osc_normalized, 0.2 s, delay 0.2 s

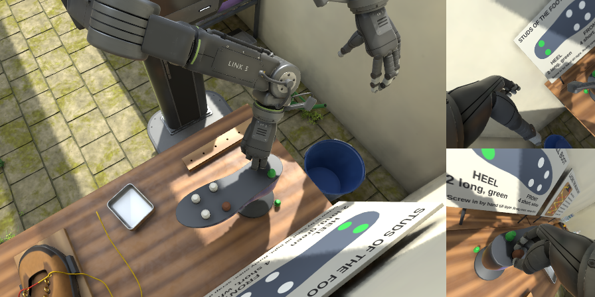R 539 -34 195, 0 0 -100, 62 -78 0, 11, tips 10 29 104, 20 52 105, 5 53 104, -8 34 52, -18 33 48. L 542 175 373, 0 0 -100, -100 0 0, 81, tips 13 10 103, 18 -89 104, 3 -90 105, -11 -90 102, -24 -88 86. Base. Camera 763 -245 864, -39 20 -90, 51 86 -4

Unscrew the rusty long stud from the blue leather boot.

[0.000, 0.004, -0.001, 0.009, -0.002, 0.664, 1.00, 0.006, 0.008, -0.002, 0.000, 0.000, 0.000, 0.000, 0.000, 0.000, 0.000, 0.000, -0.006, -0.001, 0.000, -0.006, 0.000, 0.000, 0.000, 0.000, 0.000, 0.000, -1.00, 0.000, 0.000, 0.000, 0.000, 0.000, 0.000, 0.000, 0.000, 0.000, 0.000, 0.000, 0.000, 0.000, 0.000, 0.000, 0.000, 0.000, 0.000]
